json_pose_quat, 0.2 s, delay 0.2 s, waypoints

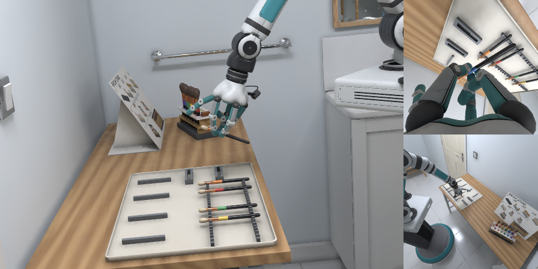R 418 409 156, 26 25 -93, -51 85 9, 12, tips 0 -9 148, -20 7 93, 9 13 148, -9 14 149, -109 -35 131. Base. Camera -679 1520 571, 70 -66 -26, -70 -71 -10
{"arm": {"position": [0.418, 0.409, 0.156], "rotation": [0.163, -0.255, 0.949, 0.090], "gripper": 0.012, "thumb": [0.000, -0.009, 0.148], "index": [-0.020, 0.007, 0.093], "middle": [0.009, 0.013, 0.148], "ring": [-0.009, 0.014, 0.149], "little": [-0.109, -0.035, 0.131]}, "base": [0.000, 0.000, 0.000]}

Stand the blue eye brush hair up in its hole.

{"arm": {"position": [0.532, 0.296, 0.186], "rotation": [0.279, -0.168, 0.938, 0.118], "gripper": 0.000, "thumb": [0.000, -0.006, 0.147], "middle": [0.009, 0.011, 0.147], "ring": [-0.009, 0.011, 0.149], "little": [-0.110, -0.036, 0.130]}, "base": [0.001, 0.000, 0.000]}
